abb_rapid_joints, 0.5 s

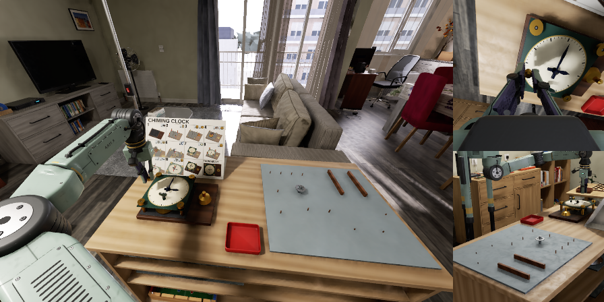R joints -58 101 87 73 -101 -96 -16, 795 215 143, -1 -1 -100, 0 -100 1, 13. Torso joints 588. Base. Camera 243 -14 606, 82 -13 -56, -16 -99 0
MoveAbsJ [-58.0,101.1,87.5,72.9,-100.6,-95.8,-15.8], vmax, fine, tool0;
g_MoveTo 12.5;
Set_torso [587.7];
Set_base [0.0,0.0,0.0];

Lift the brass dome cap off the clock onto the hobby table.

MoveAbsJ [-56.7,93.9,92.4,61.8,-94.7,-89.8,-5.1], vmax, fine, tool0;
g_MoveTo 8.0;
Set_torso [586.5];
Set_base [-0.1,0.1,0.0];
